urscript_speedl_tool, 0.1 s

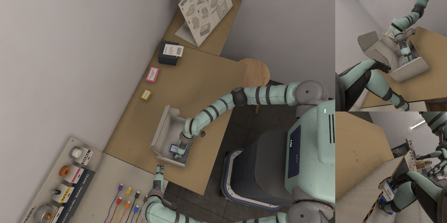R -33 1139 232, -32 94 11, -33 0 -94, 43, tips 12 10 104, 18 66 105, 3 66 105. L -103 1048 89, 8 96 28, 5 27 -96, 81, tips 12 10 103, 17 -89 104, 4 -89 105. Base. Camera 1977, -7 93 37, 100 8 0

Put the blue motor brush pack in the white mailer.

speedl(in_tool([0.000, 0.000, 0.000, 0.00, 0.00, 0.00]), a=5) # right
rq_move(165) # right
set_thumb([-0.005, -0.030, 0.007]) # right
set_index([-0.003, 0.016, 0.002]) # right
set_middle([-0.001, 0.014, 0.009]) # right
speedl(in_tool([0.000, 0.000, 0.000, 0.00, 0.00, 0.00]), a=5) # left
rq_move(0) # left
set_thumb([0.000, 0.000, 0.000]) # left
set_index([0.000, 0.000, 0.000]) # left
set_middle([0.000, 0.000, 0.000]) # left
set_base([0.000, 0.000, 0.00])
